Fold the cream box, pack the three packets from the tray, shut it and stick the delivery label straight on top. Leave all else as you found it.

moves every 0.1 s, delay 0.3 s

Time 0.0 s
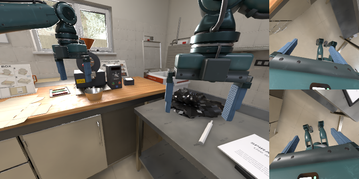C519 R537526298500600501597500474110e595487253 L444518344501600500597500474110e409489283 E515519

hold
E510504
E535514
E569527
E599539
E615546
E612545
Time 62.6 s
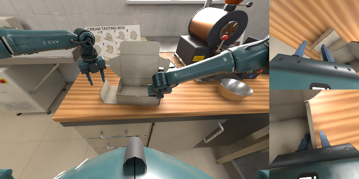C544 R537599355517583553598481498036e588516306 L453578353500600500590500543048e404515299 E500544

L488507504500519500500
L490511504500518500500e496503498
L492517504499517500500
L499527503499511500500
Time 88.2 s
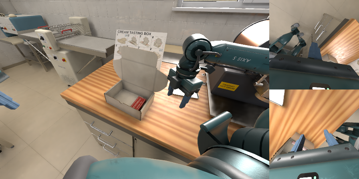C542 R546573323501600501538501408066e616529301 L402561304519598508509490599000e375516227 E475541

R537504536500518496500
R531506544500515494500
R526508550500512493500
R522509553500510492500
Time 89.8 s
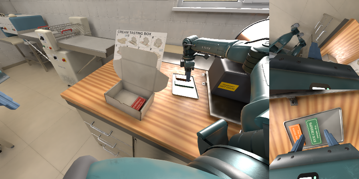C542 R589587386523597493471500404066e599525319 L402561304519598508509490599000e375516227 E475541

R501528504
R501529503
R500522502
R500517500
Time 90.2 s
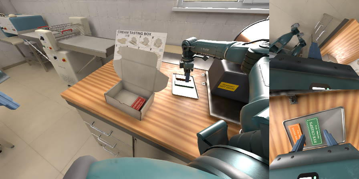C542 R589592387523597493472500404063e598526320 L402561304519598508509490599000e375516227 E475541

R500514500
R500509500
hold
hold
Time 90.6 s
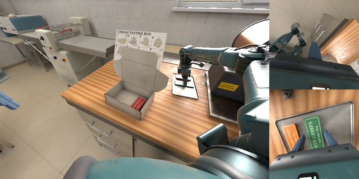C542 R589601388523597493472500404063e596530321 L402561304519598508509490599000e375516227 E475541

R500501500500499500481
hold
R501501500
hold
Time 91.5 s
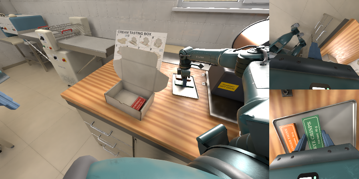C542 R589602388523597494473500404051e596531322 L402561304519598508509490599000e375516227 E475541

R488460476500497502500
R484469464500495504500
R482480454500493506500
R480486450500492507500
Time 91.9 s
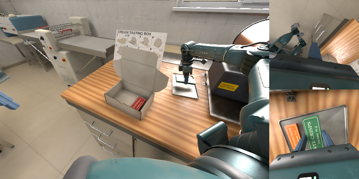C542 R588592385523597494474500404051e600527319 L402561304519598508509490599000e375516227 E475541

R479487449500492506500
R479487450499492506500
R479487450499491507500
R479487449499491507500
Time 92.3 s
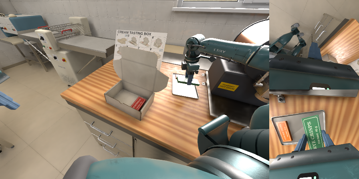C542 R581582367516599498483500401051e613528306 L402561304519598508509490599000e375516227 E475541

R477487450500490506500
R472490454500487505500
R466493460499484504500
R463496468498483502500
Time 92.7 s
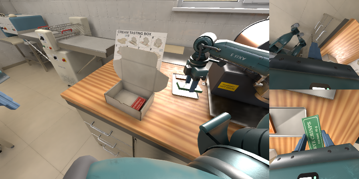C542 R573577349509600500495500400051e621534294 L402561304519598508509490599000e375516227 E475541

R461499476499481501500
R460500480499480501500
R461500481499481501500e481478526
R461501486500481500500e476473529
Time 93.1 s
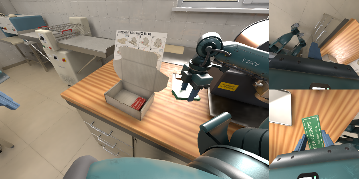C542 R559574329503600501518501402051e621534293 L402561304519598508509490599000e375516227 E475541

R460501494501481499500
R460503506502481497500
R460504516504482496500
R460504523505483495500
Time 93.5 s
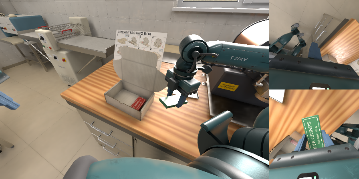C542 R542574322503600502545501411051e613525305 L402561304519598508509490599000e375516227 E475541

R460504527506483495500e452482527
R460505528506482495500e452487523
R462508527506483495500e455493519
R470522522505487496500e463503516
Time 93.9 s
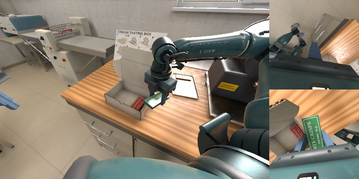C542 R525575327508599508567500426051e595515319 L402561304519598508509490599000e375516227 E475541

R479537517504491498500e472511513
R489544510e482516510
R497542505
R500532502
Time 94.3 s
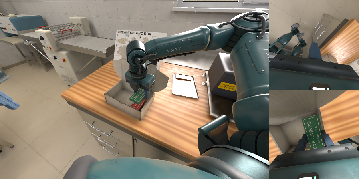C542 R509580338513597518583500444051e576512328 L402561304519598508509490599000e375516227 E475541

R500520500500500500500
R500509500
R500503500
hold
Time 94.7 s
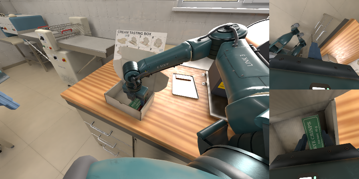C542 R506596341513597521585500447051e570519331 L402561304519598508509490599000e375516227 E475541

hold
R500501500499499500510
R500501500499499500509
hold
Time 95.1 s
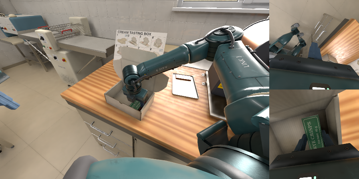C542 R506599341513597521585500447051e569520332 L402561304519598508509490599000e375516227 E475541

hold
R499488497
R496467493
R496452489500502500505
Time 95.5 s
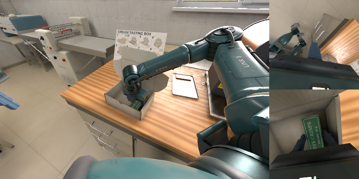C542 R506599341513597521585500448060e569520332 L402561304519598508509490599000e375516227 E475541

R500448486499503501500e508476491
R513460483498507502500e520483489
R529478480496513504500e536494486
R540491478494516505500
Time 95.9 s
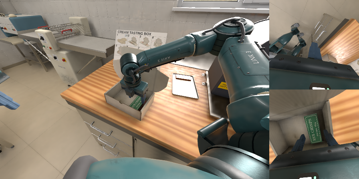C542 R505584337513597520584500446065e570515330 L402561304519598508509490599000e375516227 E475541

R544495477494517506500
R544497478494518506500
R543497479494518505500
R542497486495518504500
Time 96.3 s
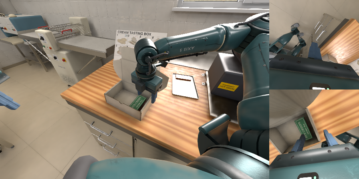C542 R518575328509599512573502432065e584511324 L402561304519598508509490599000e375516227 E475541

R542498494496518503500
R541499503497518502500
R540500512498519500500
R539500518500519499500
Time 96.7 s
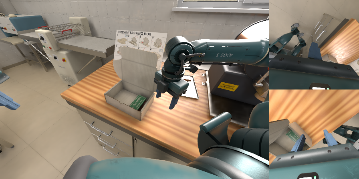C542 R536574321503600503552501415065e607521311 L402561304519598508509490599000e375516227 E475541

R539500520500519499500
R539501524500519499500
R539502530501519498500
R535503538502516497500
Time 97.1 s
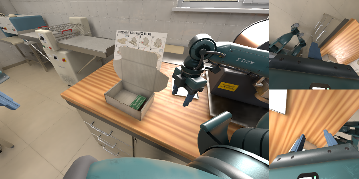C542 R553574326501600501527500404065e619531297 L402561304519598508509490599000e375516227 E475541

R528505546502512496500
R523506551502509494500
R520507553503507494500
R519507554503507494500
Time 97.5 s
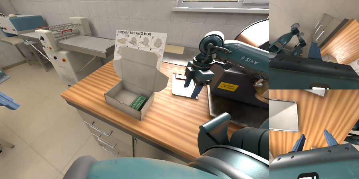C542 R567574338503600501504501400065e622536291 L402561304519598508509490599000e375516227 E475541

R519507554503507494500e481482525
R519506554503506494500
R519504554504506494500
R519507553504506494500
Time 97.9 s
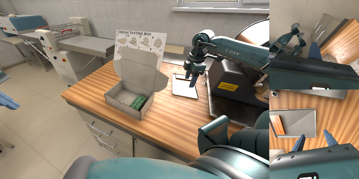C542 R578577362511599502490503401065e617531300 L402561304519598508509490599000e375516227 E475541

R519507554504506494500
R518507551503506495500
R516507547503505495500
R514508542503504495500
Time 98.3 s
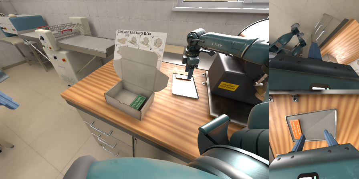C542 R585579382518598504482507402065e607524312 L402560304519598508509490599000e375516227 E475541

R512515534502503496500
R509520525
R505515514
hold
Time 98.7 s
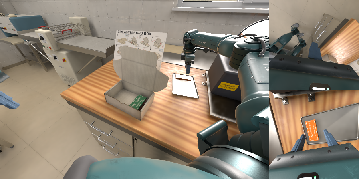C542 R594583403526597505473512404065e590524325 L402561304519598508509490599000e375516227 E475541

hold
R500499501501500500500
R500503501501500500497
R499516500500500500500
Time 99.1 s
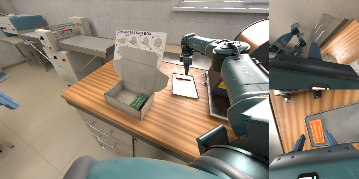C542 R595587407527596505473512405065e580529330 L402561304519598508509490599000e375516227 E475541

R498527500
R498528500
R499522500
R499517500
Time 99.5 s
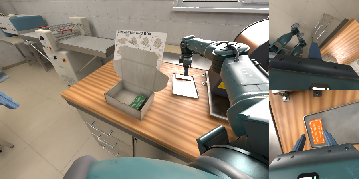C542 R595592408527596505473513405062e580531330 L402561304519598508509490599000e375516227 E475541

R499514500
R500508500
R501506500499500500481
hold
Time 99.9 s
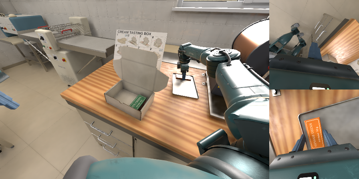C542 R595601408527596505473513405061e579536331 L402561304519598508509490599000e375516227 E475541

hold
hold
hold
R501505501501499500492
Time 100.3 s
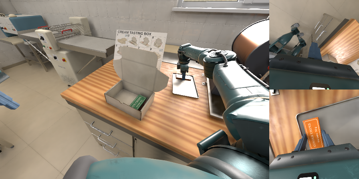C541 R595601408527596504473512405051e577537331 L402561304519598508509490599000e375516227 E475541

hold
hold
R501503501
R500491500
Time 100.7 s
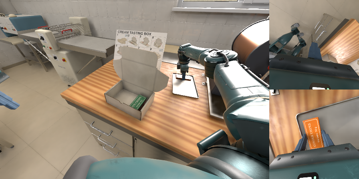C541 R595601408527596505473512404050e578537331 L402561304519598508509490599000e375516227 E475541

R499476497
R495463487500500501500
R490460476499498502500
R486471464498496503500
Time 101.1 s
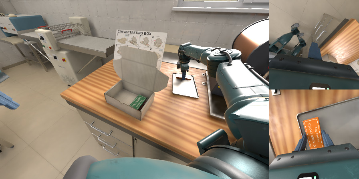C542 R595598407527596505474512404050e579535330 L402561304519598508509490599000e375516226 E475541

R483483454497495504500
R481489448497494505500e542494466
R481490447497494506500
R480491446497493506500
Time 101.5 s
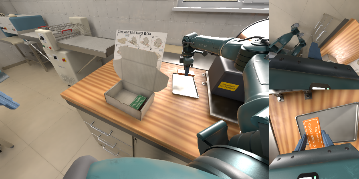C542 R590585396524597505477511403050e594525322 L402561304519598508509490599000e375516227 E475541

R480491446497493505500
R481490446497493505500
R481490447496494505500
R481490447496494506500
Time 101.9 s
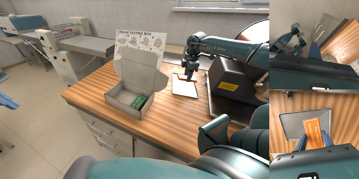C542 R583581376516599505485508401050e610526308 L402561304519598508509490599000e375516227 E475541

R480490447497493506500
R478490447497491505500
R474491450497489504500
R468494458497486503500
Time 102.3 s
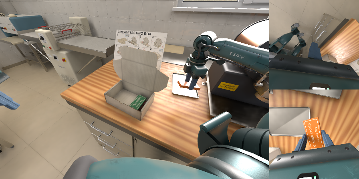C542 R573576350507600503496503400050e619532297 L402561304519598508509490599000e375516227 E475541

R463497466497483502500
R460499473498481501500
R460500477499480501500
R460500482499480500500e482475527
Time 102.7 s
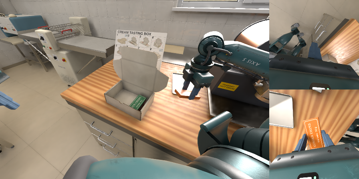C542 R561573331502600502514501401050e622536291 L402561304519598508509490599000e375516227 E475541

R460500486500480500500e476472530
R459501496503481499500
R459503505504481499500
R459504516506482498500
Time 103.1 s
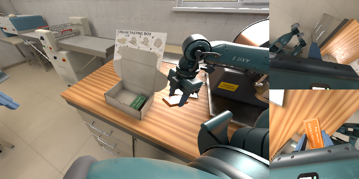C542 R544573322502600502542501409050e616528301 L402561304519598508509490599000e375516227 E475541

R460504524508483498500
R460504528509483498500e458484525
R460505528509482498500e459486521
R462513527509484498500e461493519
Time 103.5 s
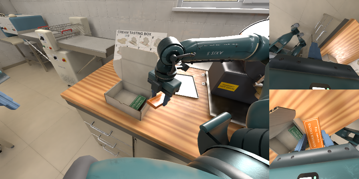C542 R527575326504599510565505424050e602517315 L402561304519598508509490599000e375516227 E475541

R466523525508486499500
R477534518505491499500
R490540509502496500500
R498535503
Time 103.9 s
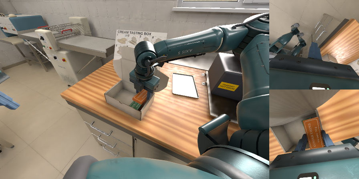C542 R511578337504597523581511442050e584512325 L402561304519598508509490599000e375516227 E475541

R500524501
R500512500
R500504500
hold
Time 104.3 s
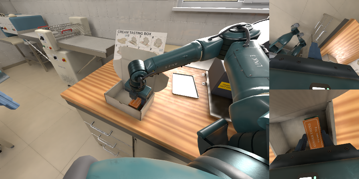C542 R506593341503596526584512448050e576518329 L402561304519598508509490599000e375516227 E475541

hold
R500503500500500500510
R500503500500500500507
hold
hold
